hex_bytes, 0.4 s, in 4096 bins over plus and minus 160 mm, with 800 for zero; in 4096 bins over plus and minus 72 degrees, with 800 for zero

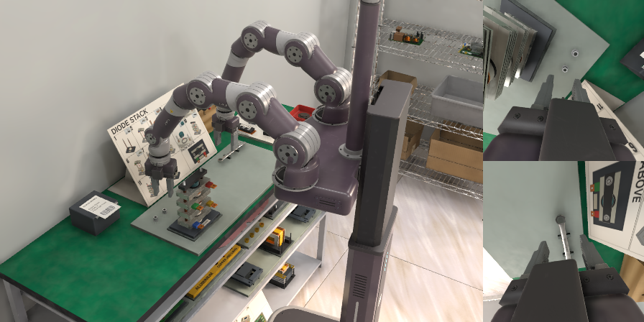R -62 1246 2003, -1 100 0, -83 0 56, 63. L -261 1222 1669, 1 100 0, -98 1 21, 39. Base. Camera 1324, 0 55 83, 100 0 0

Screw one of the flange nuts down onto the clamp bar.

8007FF7FF80080080054D8008149197FA7F97D796C800800800
